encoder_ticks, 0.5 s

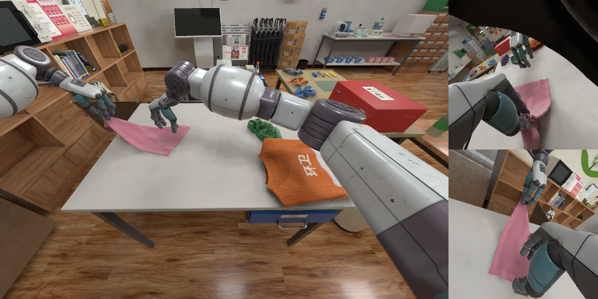R joints 108 12 -78 85 70 -60 12, 759 249 954, 3 2 -100, 48 88 3, 53, tips 21 21 153, 30 95 155, 6 94 155. L joints 110 55 -71 50 120 -92 -85, 810 538 976, 1 -8 -100, -16 98 -8, 1, tips 20 -44 154, 29 -65 156, 6 -66 153. Torso joints 403. Base. Head 0 46. Camera 228 -1 1356, 70 0 -72, 0 -100 0
3281,2179,1156,3021,2841,1363,2185,53,21,21,153,30,95,155,6,94,155,3295,2676,1240,2613,3415,1003,1081,1,20,-44,154,29,-65,156,6,-66,153,403,0,0,2048,2047,2570

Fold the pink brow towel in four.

3269,2140,1141,2968,2888,1376,2087,53,22,21,153,30,95,155,6,94,155,3273,2673,1250,2561,3415,978,1012,0,24,-75,141,29,-42,146,7,-60,150,403,0,0,2048,2047,2569
